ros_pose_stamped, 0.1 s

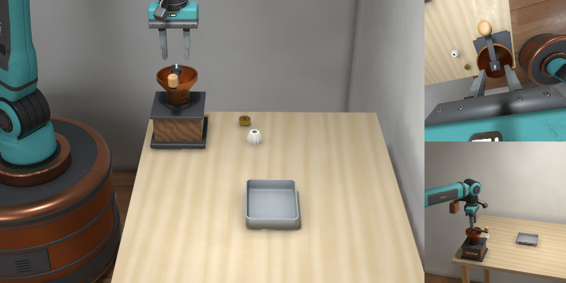R 700 0 228, 0 0 -100, -83 -56 0, 40. Camera 1664 -1142 939, -51 67 -54, 81 59 -2
pose: {position: {x: 0.6995, y: -0.0001, z: 0.2279}, orientation: {x: -0.882, y: 0.471, z: 0.001, w: 0.001}}
gripper: {position: 0.0400}

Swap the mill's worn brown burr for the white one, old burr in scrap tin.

pose: {position: {x: 0.6993, y: 0.0002, z: 0.2076}, orientation: {x: -0.882, y: 0.471, z: 0.001, w: 0.001}}
